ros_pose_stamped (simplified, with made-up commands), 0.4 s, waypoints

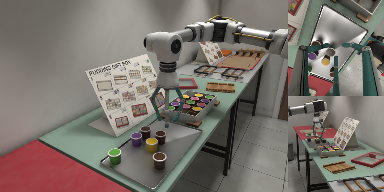R 523 41 83, 2 -1 -100, -99 11 -2, 52, tips 0 -32 199, 28 16 199, -28 16 200. Base. Camera 204 710 482, 50 -79 -37, -85 -52 -4
pose: {position: {x: 0.5233, y: 0.0414, z: 0.0835}, orientation: {x: -0.666, y: 0.746, z: -0.011, w: 0.004}}
gripper: {position: 0.0518}
thumb: {thumb_x: 0.0000, thumb_y: -0.0325, thumb_z: 0.1991}
index: {index_x: 0.0277, index_y: 0.0163, index_z: 0.1995}
middle: {middle_x: -0.0279, middle_y: 0.0164, middle_z: 0.1997}
base: {forward: 0.0000, left: 0.0000, turn_left: 0.000}

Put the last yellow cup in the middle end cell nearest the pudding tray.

pose: {position: {x: 0.5374, y: 0.1332, z: 0.0776}, orientation: {x: -0.662, y: 0.750, z: 0.000, w: 0.001}}
gripper: {position: 0.0520}
thumb: {thumb_x: 0.0000, thumb_y: -0.0321, thumb_z: 0.1990}
index: {index_x: 0.0278, index_y: 0.0165, index_z: 0.1995}
middle: {middle_x: -0.0274, middle_y: 0.0160, middle_z: 0.1997}
base: {forward: 0.0000, left: -0.0001, turn_left: 0.000}
